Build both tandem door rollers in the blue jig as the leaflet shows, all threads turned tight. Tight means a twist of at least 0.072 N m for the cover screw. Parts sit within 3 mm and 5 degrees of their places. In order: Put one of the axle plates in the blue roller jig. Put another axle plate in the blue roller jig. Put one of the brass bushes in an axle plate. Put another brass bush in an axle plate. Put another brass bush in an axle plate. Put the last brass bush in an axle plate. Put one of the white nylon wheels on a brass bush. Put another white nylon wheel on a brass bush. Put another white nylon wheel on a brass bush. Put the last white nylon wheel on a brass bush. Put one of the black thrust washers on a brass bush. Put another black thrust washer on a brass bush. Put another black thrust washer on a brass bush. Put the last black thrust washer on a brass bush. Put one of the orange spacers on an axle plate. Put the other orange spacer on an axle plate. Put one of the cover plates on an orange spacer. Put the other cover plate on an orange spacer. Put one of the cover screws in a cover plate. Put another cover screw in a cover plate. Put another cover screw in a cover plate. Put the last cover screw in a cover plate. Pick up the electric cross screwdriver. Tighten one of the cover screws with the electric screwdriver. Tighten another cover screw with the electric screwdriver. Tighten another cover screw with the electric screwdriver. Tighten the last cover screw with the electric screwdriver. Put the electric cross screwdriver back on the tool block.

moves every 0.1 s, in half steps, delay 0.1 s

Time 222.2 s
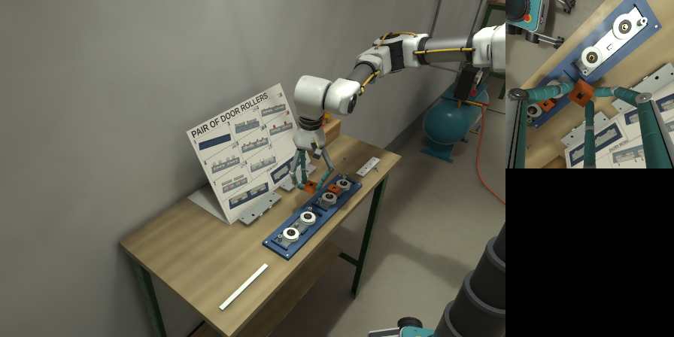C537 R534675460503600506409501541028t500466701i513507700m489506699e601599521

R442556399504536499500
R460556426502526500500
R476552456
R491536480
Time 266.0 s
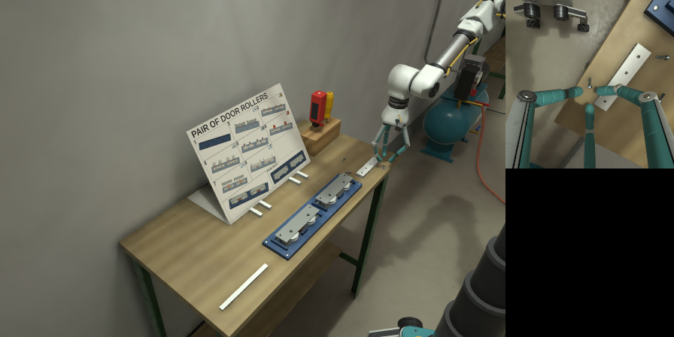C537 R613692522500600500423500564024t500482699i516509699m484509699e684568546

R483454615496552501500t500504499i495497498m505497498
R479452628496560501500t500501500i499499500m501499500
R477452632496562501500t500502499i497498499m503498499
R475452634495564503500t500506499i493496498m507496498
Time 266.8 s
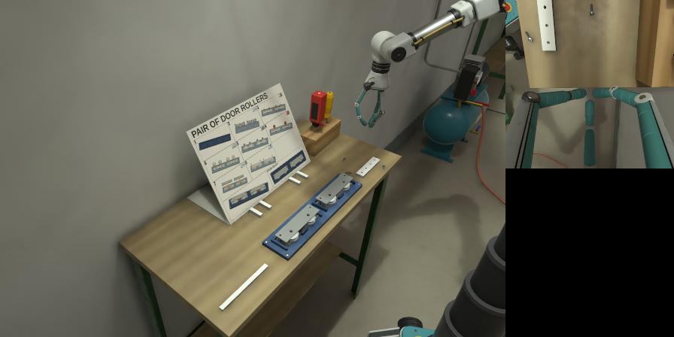C537 R605679561497600496473503596013t500486699i511506699m489506699e688563545

R434484624499558504500
R430490619499556504500
R421496612500550502500
R415500601500542502500
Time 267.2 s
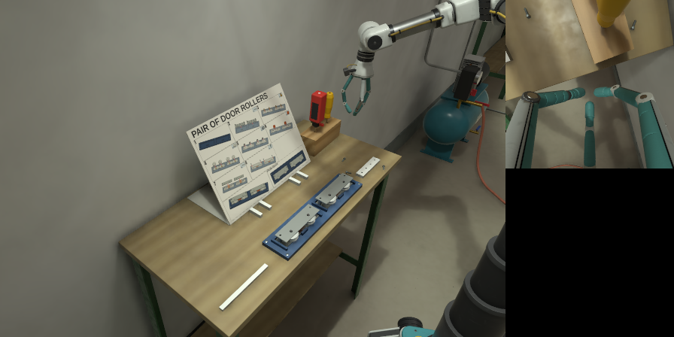C537 R595677580494600496503504600016t500485700i513507699m488507699e680570547

R405506583500528502500
R400510562500518502500
R400518532498508502500e374562490
R404524504496504499500
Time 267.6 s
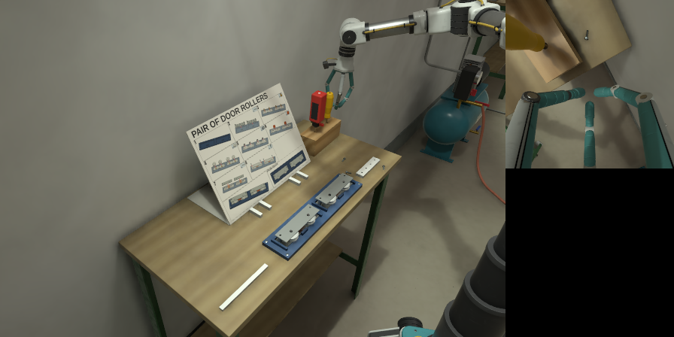C537 R580678594493600495519506598016t500485700i513507699m488507699e664582548

R416528480494500497500
R429530461494500497500
R444530455497500495500
R454528455496500497500
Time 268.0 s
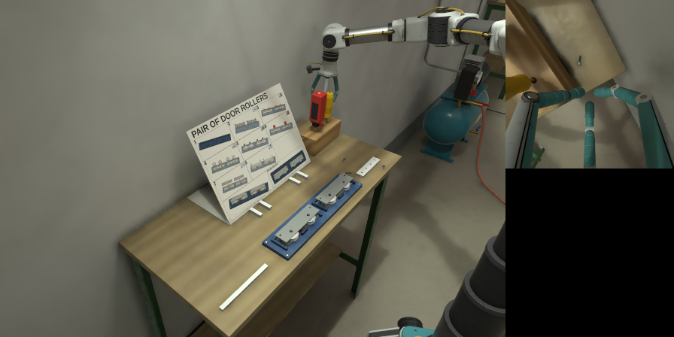C537 R567683592494599492520509598016t500485700i513507699m488507699e647589546

R462524458498500498500
R467520463498500498500
R478514473
hold
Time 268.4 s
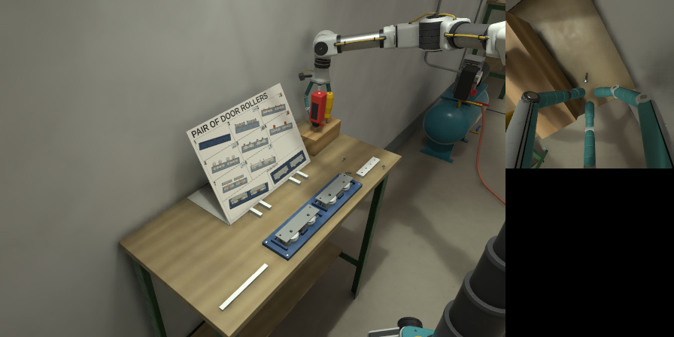C537 R560688586496599490520510597016t500485700i513507699m488507699e641592544

hold
hold
hold
hold
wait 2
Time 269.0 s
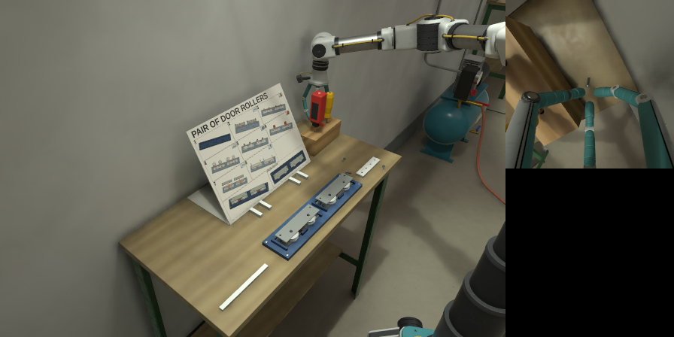C537 R559688585496599490520510597016t500485700i513507699m488507699e639593543

R503494494
hold
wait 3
R497510493
R493522491
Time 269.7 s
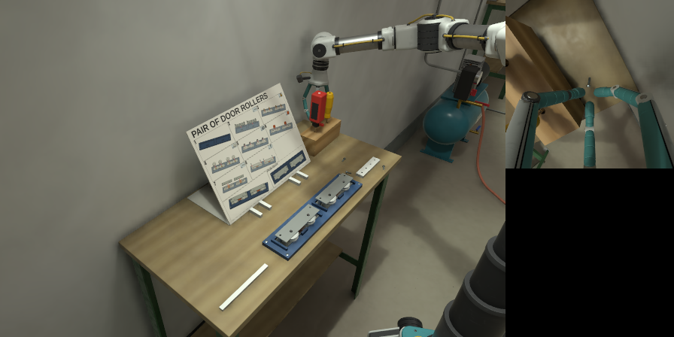C537 R559688584496599490520510597016t500485700i513507699m488507699e639593543

R490534486
R490540486
R494538489
R495534491
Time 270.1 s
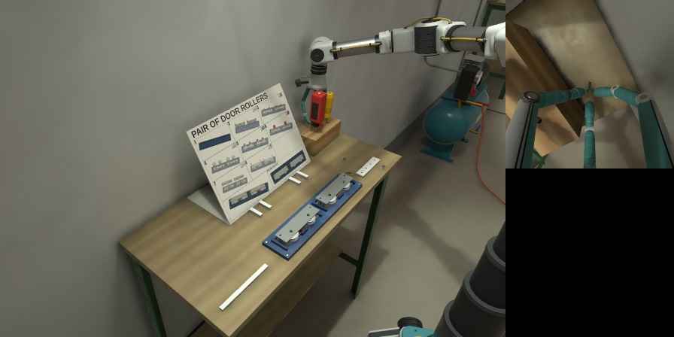C537 R558693583496599490520511597016t500485700i513507699m488507699e637595542

R501524496
R501516496
hold
hold
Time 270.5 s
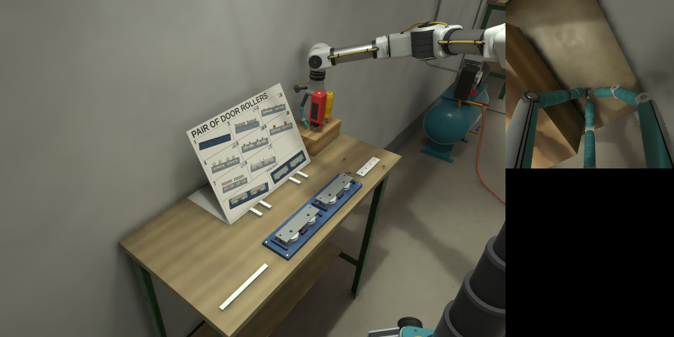C537 R557698583496599490520511597016t500485700i513507699m488507699e635598541

R503498496
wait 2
Rt500505500i496498500m504498500
R503498496500498500500
Rt500505500i496498500
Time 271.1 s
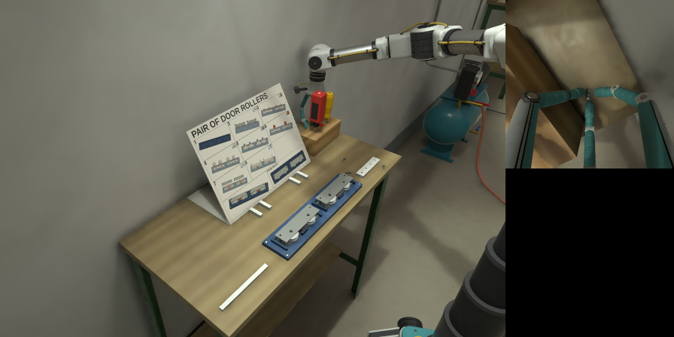C537 R557699583496599490520510597014t500486700i512507699m488507699e634598541

Rt500505500i496498500m504498500
Rt500505500i496498500
Rt500502500i496498500m504498500
Rt500503499i497498499m502498499
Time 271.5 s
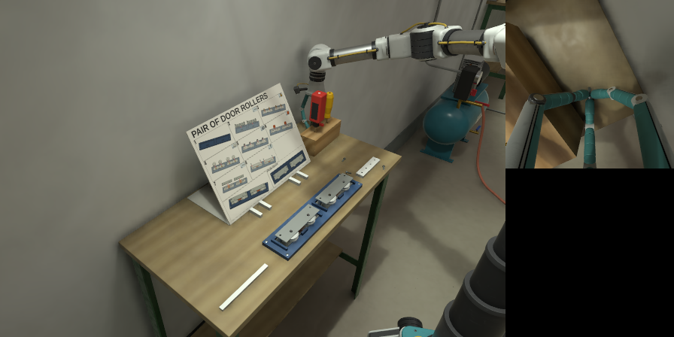C537 R557699583496599490519510598004t500492700i507504700m492505699e634598540

Rt500504498i497498498m503498498
hold
Rt500503499
hold
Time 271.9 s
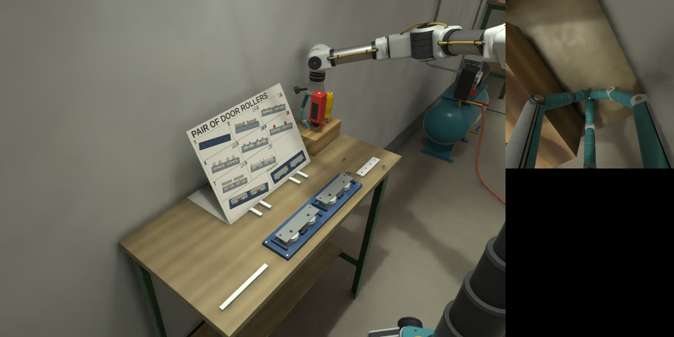C537 R557699583496599490519511598003t500494699i507504699m492505699e634598540

R502496498
R506496503506506501500
R509496509510512499500
R514496514514520500500
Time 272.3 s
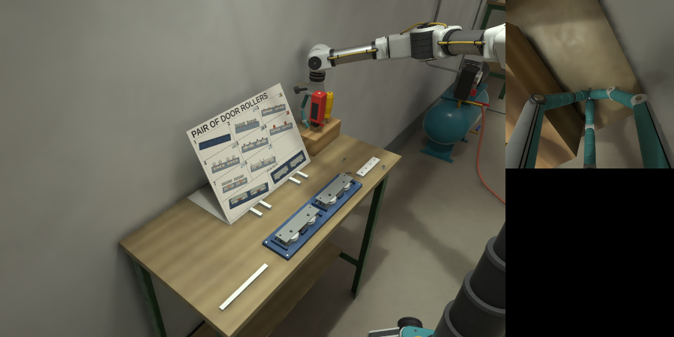C537 R557699583496599490520510598003t500493700i507503699m492505699e634598541

R516496516512524502500i497500499m503497499
R520496517510526503500
R522496513506528503500
R525496512506530503500
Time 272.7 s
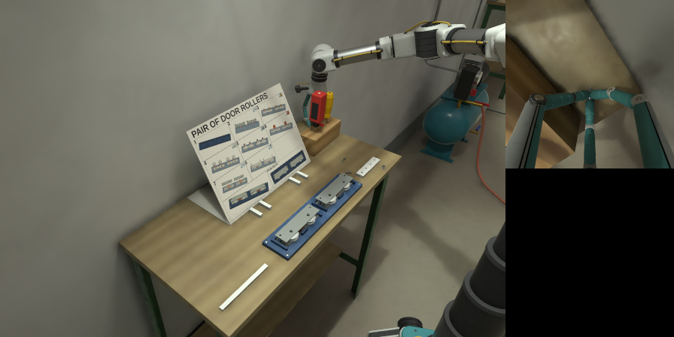C537 R559699586495600497531504595003t500493700i506504699m492505699e639597542

R525496510504532501500
R523496505502532500500
R523496505500532498500
R524496503500530498500e504494503
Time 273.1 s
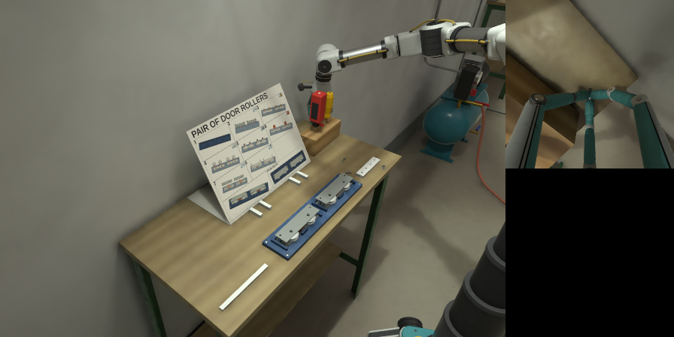C537 R562699588494600500546502589003t500494700i506504699m492505699e643596543

R522496501501528496500
R516496500500520498500
hold
hold
